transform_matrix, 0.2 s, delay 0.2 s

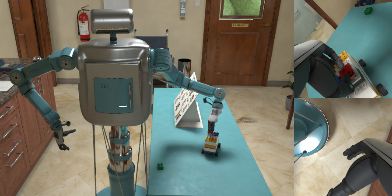R -3 -303 766, -73 41 -55, 45 -33 -83, 96, tips 15 -12 123, 21 106 124, 4 106 125. L -9 543 840, 0 0 -100, -95 32 0, 8, tips 18 -30 107, 19 -61 108, 7 -45 63. Base. Camera 1492 240 1707, -91 -4 -40, -5 100 0
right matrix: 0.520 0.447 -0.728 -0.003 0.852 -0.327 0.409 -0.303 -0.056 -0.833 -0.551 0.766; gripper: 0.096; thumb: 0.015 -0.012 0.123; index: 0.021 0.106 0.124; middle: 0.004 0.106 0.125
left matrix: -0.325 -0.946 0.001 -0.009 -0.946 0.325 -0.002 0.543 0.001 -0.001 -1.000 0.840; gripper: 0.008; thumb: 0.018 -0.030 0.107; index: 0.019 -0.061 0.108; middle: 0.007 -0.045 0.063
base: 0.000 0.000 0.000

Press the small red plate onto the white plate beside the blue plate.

right matrix: 0.520 0.447 -0.728 -0.003 0.852 -0.327 0.408 -0.303 -0.056 -0.833 -0.551 0.766
left matrix: -0.349 -0.937 0.000 -0.010 -0.937 0.349 -0.002 0.543 0.002 -0.001 -1.000 0.835; gripper: 0.000; thumb: 0.018 -0.039 0.103; index: 0.020 -0.051 0.103
